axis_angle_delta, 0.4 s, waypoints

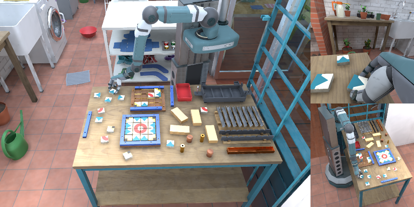R -8 -610 16, 40 -44 -80, -74 -67 0, 22, tips 15 20 124, 15 71 125, 7 43 71. Base. Camera 1234 -684 1067, -69 21 -70, 29 96 0

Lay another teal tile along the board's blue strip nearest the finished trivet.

position: 0.5 0.7 1.1; rotation: -0.70 -0.54 -0.47 9.2; gripper: 0.7; thumb: 0.0 0.6 -0.1; index: 0.0 -0.6 -0.1; middle: 0.0 0.0 -0.4
base: 0.0 0.0 0.0
